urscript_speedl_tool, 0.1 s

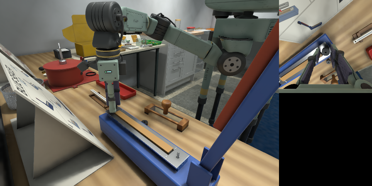R -85 251 418, 0 100 0, -10 0 100, 31. Base. Camera 1161, 0 46 89, 100 0 0

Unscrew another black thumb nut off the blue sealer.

speedl(in_tool([0.000, 0.000, 0.000, -0.01, -0.02, 2.26]), a=5)
rq_move(190)
set_base([0.000, 0.000, 0.00])
